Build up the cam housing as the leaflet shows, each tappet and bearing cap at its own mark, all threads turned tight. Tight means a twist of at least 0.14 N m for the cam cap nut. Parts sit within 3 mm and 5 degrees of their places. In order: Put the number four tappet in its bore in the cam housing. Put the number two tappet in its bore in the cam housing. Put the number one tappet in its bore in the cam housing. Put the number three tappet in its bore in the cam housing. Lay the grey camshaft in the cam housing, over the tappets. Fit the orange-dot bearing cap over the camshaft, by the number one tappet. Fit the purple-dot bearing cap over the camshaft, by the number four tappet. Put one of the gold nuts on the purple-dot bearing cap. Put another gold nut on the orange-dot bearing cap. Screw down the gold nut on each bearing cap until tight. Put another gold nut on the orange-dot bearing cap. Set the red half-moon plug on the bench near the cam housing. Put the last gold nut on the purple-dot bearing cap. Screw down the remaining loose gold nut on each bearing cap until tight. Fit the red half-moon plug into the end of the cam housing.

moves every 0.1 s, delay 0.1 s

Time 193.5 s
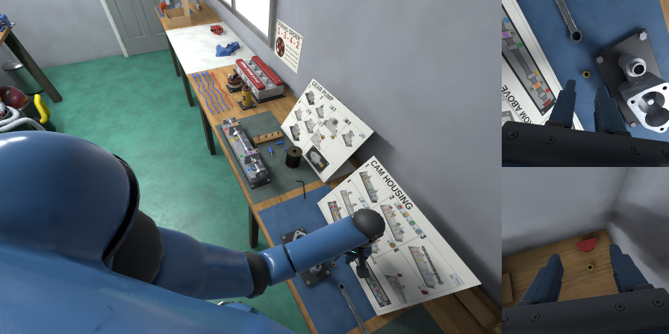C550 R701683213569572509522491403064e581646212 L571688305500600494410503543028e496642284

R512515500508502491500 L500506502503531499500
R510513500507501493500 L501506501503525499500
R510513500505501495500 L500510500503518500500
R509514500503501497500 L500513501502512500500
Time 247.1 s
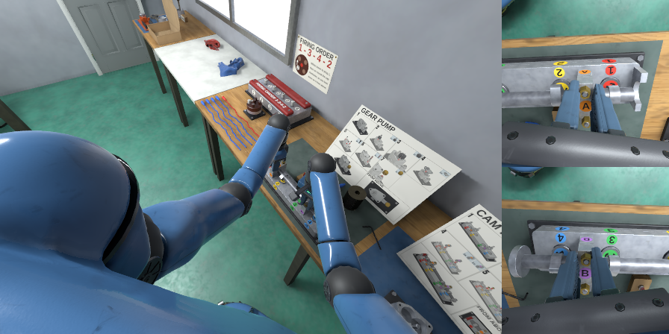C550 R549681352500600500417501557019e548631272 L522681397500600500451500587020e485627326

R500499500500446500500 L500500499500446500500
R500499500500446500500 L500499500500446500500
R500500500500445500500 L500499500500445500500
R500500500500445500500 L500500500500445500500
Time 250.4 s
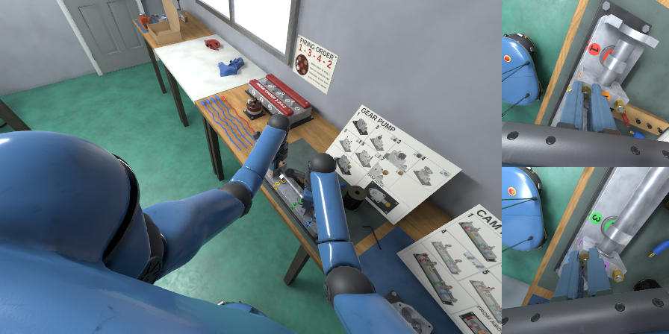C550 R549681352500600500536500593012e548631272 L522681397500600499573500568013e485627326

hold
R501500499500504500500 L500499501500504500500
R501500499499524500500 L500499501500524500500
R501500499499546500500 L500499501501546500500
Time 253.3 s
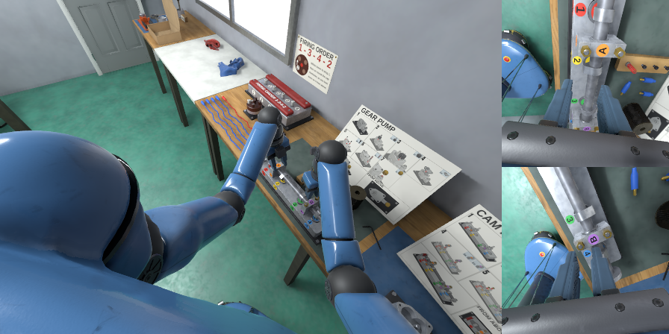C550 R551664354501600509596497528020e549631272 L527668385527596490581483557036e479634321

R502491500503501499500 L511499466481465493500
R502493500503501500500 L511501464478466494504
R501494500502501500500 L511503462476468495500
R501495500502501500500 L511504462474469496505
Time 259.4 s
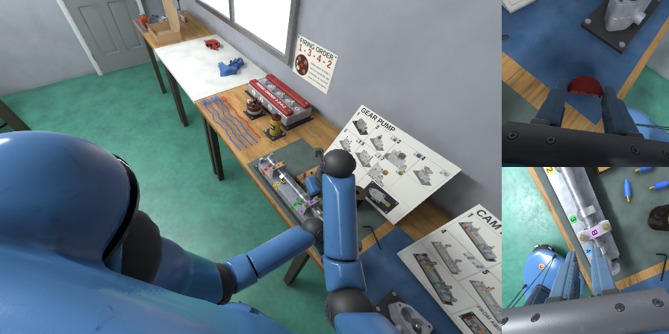C550 R550657348501597523596493528020e548637264 L581697298563569465449503414047e474650280

L499488500508514486500
L498489500512518481500
L497489501516520478500
L495488502519520477500
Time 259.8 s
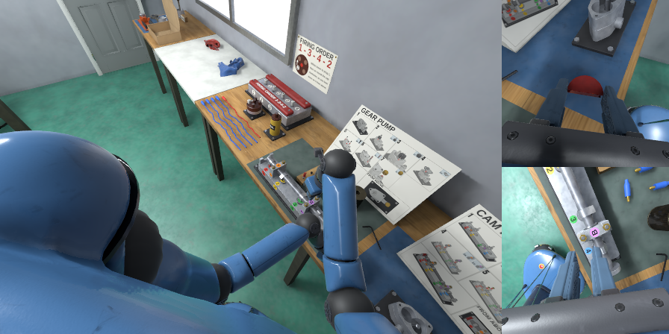C550 R550657348501597523596493528020e548637264 L580691298570558459433534433047e471650280

L493487503521521477500
L488485506524521477500
L484483509526520478500
L479483511528519479500
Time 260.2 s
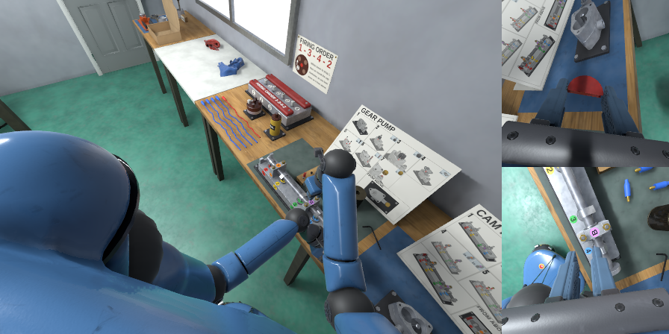C550 R550657348501597523596493528020e548637264 L575685301575547454438574474047e467651279

L475483513529519480500
L472483515530518481500
L471485517531518482500
L469486518532518484500
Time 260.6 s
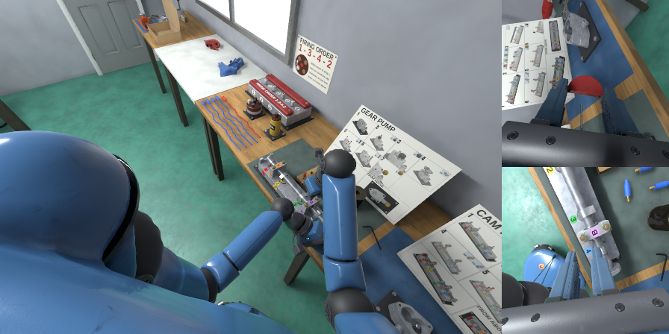C550 R550657348501597523596493528020e549637264 L563678308576545454463589527047e462652277

L468487519532517485500
L469488520532518486500
L470488520533519487500
L471489520533520488500
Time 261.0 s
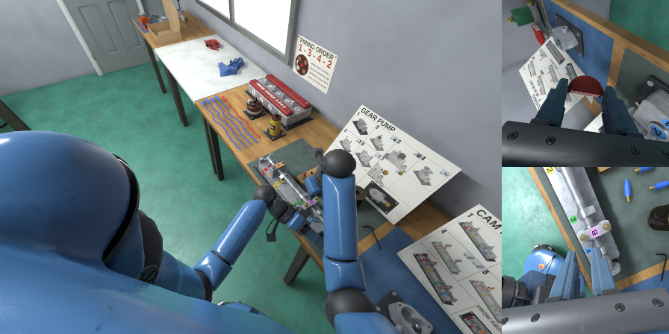C550 R550657348501597523596493528020e548637264 L549672317575550457497568573047e460652276

L473490520532521490500
L474490520531522491500
L475490520530522492500
L479492517526521493500
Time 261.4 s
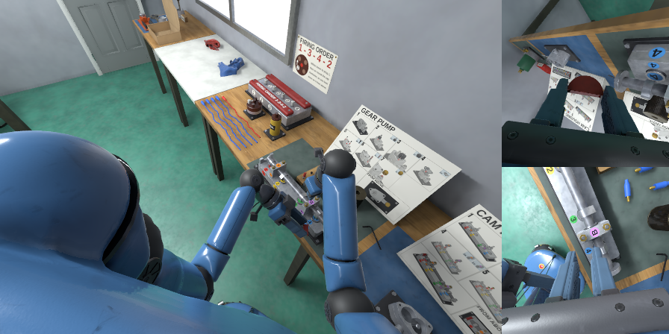C550 R550657348501597523596493528020e548637264 L537667325570559459532525591047e461651280

L483493514521518494500
L488495510515513496500
L492497507509508498500
L496498504505504499500
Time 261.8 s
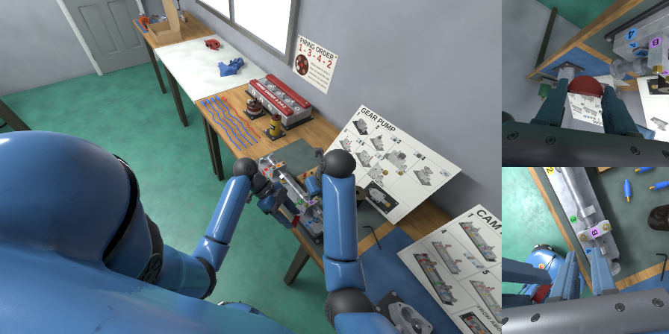C550 R550657348501597523596493528020e548637264 L531665330566564460552501585047e462651284

L499499501
hold
hold
hold
B501504498
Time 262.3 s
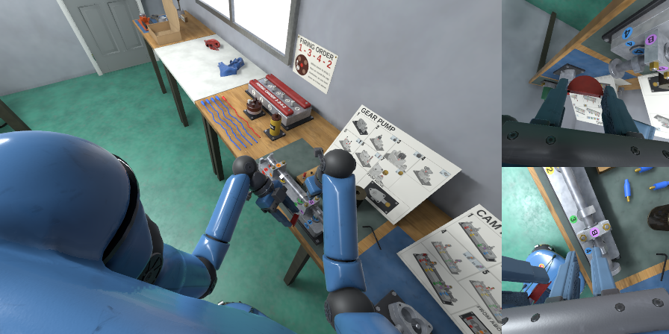C550 R550657348501597523596493528020e548637264 L531665331565564460553499585047e462651284

B503510495
B506518491
B508525488
B510532485
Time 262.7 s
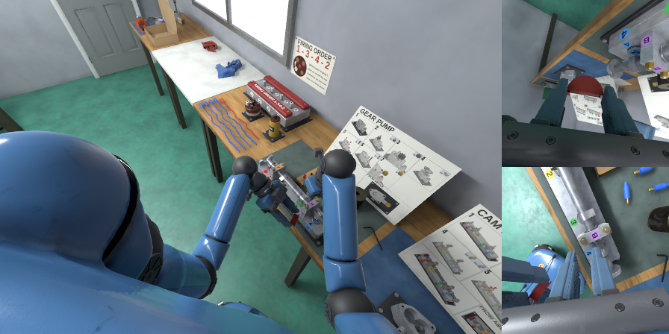C550 R549657349500597523596493528020e548637265 L531665331565565460553499585047e461651285

B512538482
B515543479
B516547476
B518552474
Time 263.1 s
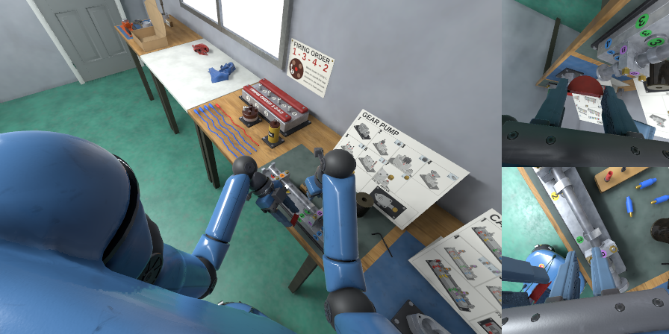C550 R550657348501597523596493528020e548637264 L531665331565564460553499585047e462651285

B519556472
B521560470
B521563469
B522565468
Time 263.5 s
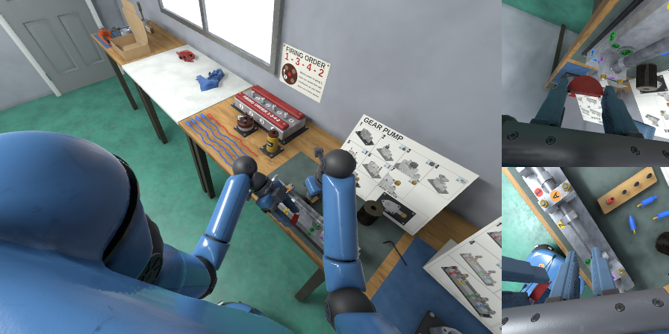C550 R550657348501597523596493528020e548637264 L531665331565564460553499585047e462651284

B523566468
B523566467
B523565467
B522564468
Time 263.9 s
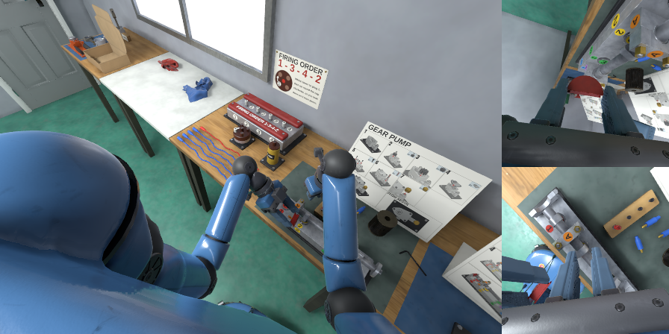C550 R550657348501597523596493528020e549637264 L531665331565564460553499585047e462651284

B521562469
B520559471
B519556472
B518552474
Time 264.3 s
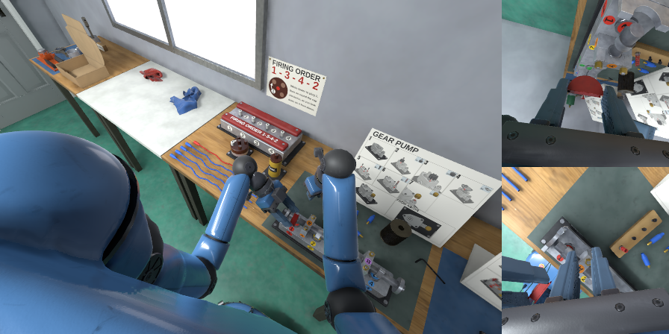C550 R550657348501597523596493528020e549637264 L531665331565564460553499585047e463651284

B516547476
B514542479
B512537482
B510531485
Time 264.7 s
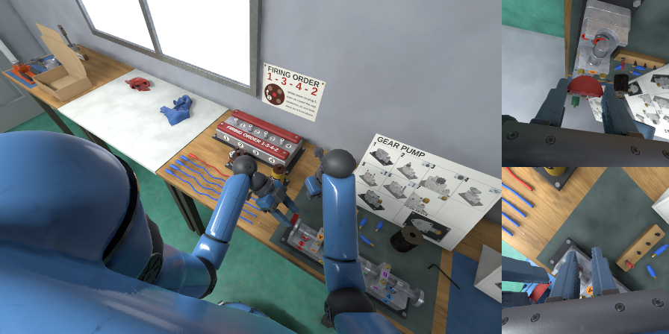C550 R550658348501597523596493528020e549637263 L531665330565564460553499585047e462651284

B508524489
B505517492
B503509495
hold
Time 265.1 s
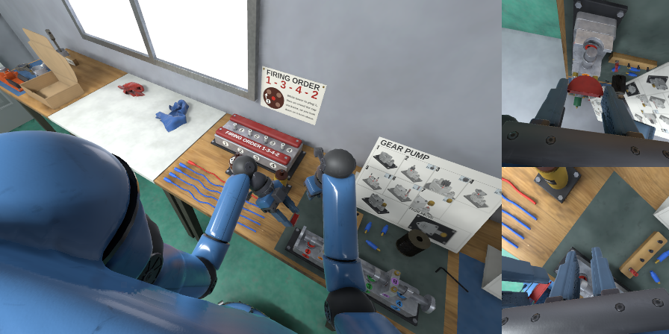C551 R550658348501597523596493528020e549637263 L531665330565564460553499585047e463651283

hold
hold
hold
hold
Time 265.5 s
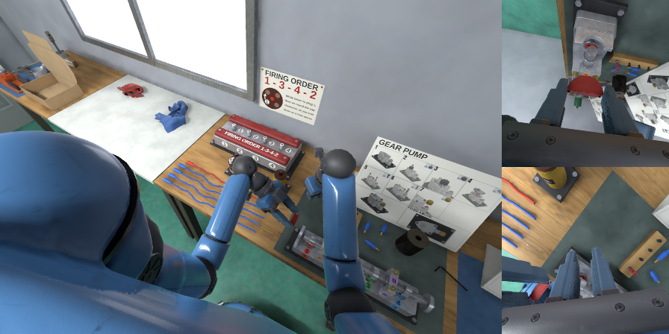C550 R549657348500597523596493528020e548637264 L531665331565565460553499585047e462651285

hold
hold
hold
hold
